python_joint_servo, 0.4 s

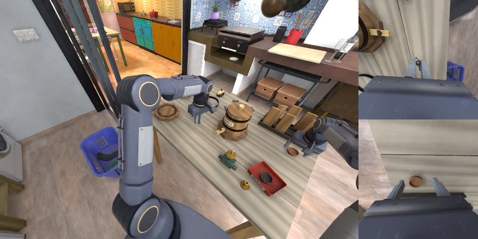R joints 2 50 -5 58 -20 58 13, 665 -292 73, 22 -4 -97, 20 98 1, 75. L joints -6 33 1 79 -22 72 72, 535 209 143, 0 0 -100, -85 53 0, 12. Torso joints 439. Base. Camera 44 41 657, 62 36 -70, 50 -86 0
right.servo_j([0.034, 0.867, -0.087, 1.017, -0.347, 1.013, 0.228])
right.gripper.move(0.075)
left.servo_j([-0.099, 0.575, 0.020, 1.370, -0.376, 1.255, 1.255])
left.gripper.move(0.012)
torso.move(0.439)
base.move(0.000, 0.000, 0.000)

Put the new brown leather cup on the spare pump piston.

right.servo_j([0.086, 0.990, -0.067, 0.816, -0.339, 1.023, 0.135])
left.servo_j([-0.099, 0.574, 0.020, 1.371, -0.376, 1.256, 1.255])
left.gripper.move(0.000)
